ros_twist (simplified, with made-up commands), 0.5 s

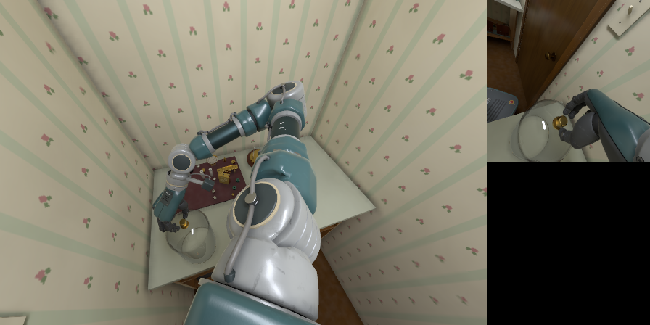R 334 -213 268, -2 0 -100, 25 97 0, 26, tips 15 26 125, 24 67 125, 6 67 125, -10 39 65, -22 40 58. Base. Head -73 49. Camera 75 -80 790, 20 -63 -75, -95 -30 0

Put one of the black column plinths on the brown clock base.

twist: {linear: {x: -0.002, y: 0.000, z: 0.005}, angular: {x: 0.00, y: 0.00, z: 0.00}}
gripper: {position: 0.026}
thumb: {thumb_x: 0.000, thumb_y: 0.000, thumb_z: 0.000}
index: {index_x: 0.000, index_y: 0.000, index_z: 0.000}
middle: {middle_x: 0.000, middle_y: 0.000, middle_z: 0.000}
ring: {ring_x: 0.000, ring_y: 0.000, ring_z: 0.000}
little: {little_x: 0.002, little_y: -0.002, little_z: 0.002}
cmd_vel: {linear: {x: 0.000, y: 0.000}, angular: {z: 0.000}}
head: {pan: 0.00, tilt: 0.00}
